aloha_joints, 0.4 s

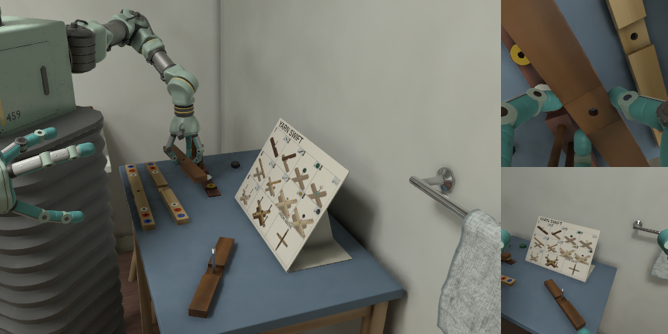R joints 13 29 27 133 -105 95 -119, 389 -199 1169, 43 90 -7, 82 -43 -39, 142, tips 0 -82 147, 71 41 147, -71 41 147. L joints 82 109 -117 128 -132 71 -124, 177 500 867, 1 0 -100, -62 -78 -1, 46, tips 0 34 147, 25 -16 146, -24 -16 145. Torso joints 423. Base. Camera 899 -699 1477, -35 84 -42, 92 39 2
[1.427, 1.905, -2.049, 2.239, -2.296, 1.246, -2.162, 0.32, 0.000, 0.034, 0.147, 0.025, -0.016, 0.146, -0.024, -0.016, 0.145, 0.229, 0.509, 0.468, 2.328, -1.834, 1.663, -2.084, 1.00, 0.000, -0.082, 0.147, 0.071, 0.041, 0.147, -0.071, 0.041, 0.147, 0.423, 0.000, 0.000, 0.000]

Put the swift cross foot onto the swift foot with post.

[1.484, 1.658, -1.917, 2.402, -2.339, 1.506, -1.676, 0.22, 0.000, 0.017, 0.141, 0.017, -0.004, 0.141, -0.018, -0.005, 0.142, 0.243, 0.514, 0.469, 2.333, -1.834, 1.666, -2.066, 1.00, 0.000, -0.082, 0.147, 0.071, 0.041, 0.147, -0.071, 0.041, 0.147, 0.418, 0.000, 0.000, 0.000]
